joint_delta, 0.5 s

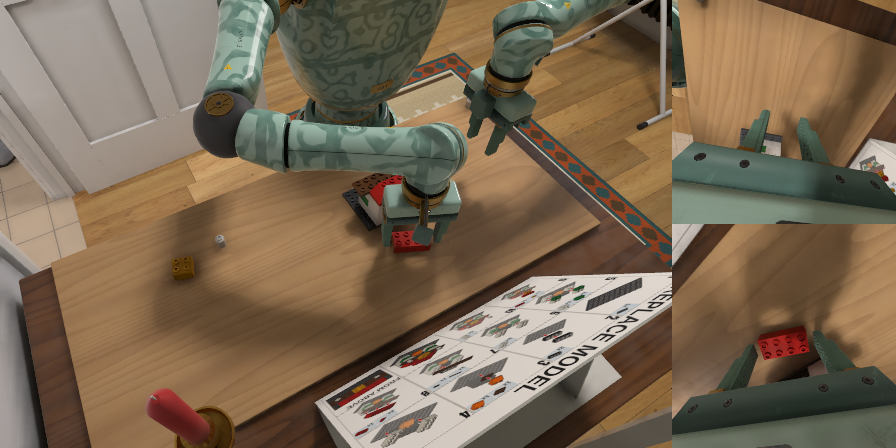R joints 95 39 -84 95 -134 110 45, 564 -205 817, 0 1 -100, -40 -91 0, 78. L joints 114 15 -96 100 129 -101 27, 485 -8 887, 0 0 -100, 100 2 0, 39. Torso joints 198. Base. Camera 872 -528 1470, -50 28 -82, 49 87 0

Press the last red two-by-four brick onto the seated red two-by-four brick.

R495500500498499494501460 B500500500
